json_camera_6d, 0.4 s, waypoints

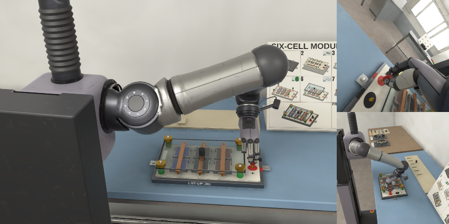R 237 128 1143, 7 92 39, -14 40 -91, 8, tips 13 28 105, 20 49 106, 5 49 105, -9 36 47. Base. Camera 694, -5 -89 -45
{"arm": {"position": [0.237, 0.128, 1.143], "rotation": [0.987, -0.009, -0.160, -0.144, 0.397, -0.906], "gripper": 0.008, "thumb": [0.013, 0.028, 0.105], "index": [0.020, 0.049, 0.106], "middle": [0.005, 0.049, 0.105], "ring": [-0.009, 0.036, 0.047]}, "base": [0.000, 0.000, 0.000]}

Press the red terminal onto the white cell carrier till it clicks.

{"arm": {"position": [0.237, 0.135, 1.147], "rotation": [0.987, -0.009, -0.160, -0.143, 0.398, -0.906], "gripper": 0.000, "thumb": [0.015, 0.045, 0.099], "index": [0.018, 0.038, 0.102], "middle": [0.005, 0.042, 0.102], "ring": [-0.009, 0.036, 0.047]}, "base": [0.000, 0.000, 0.000]}
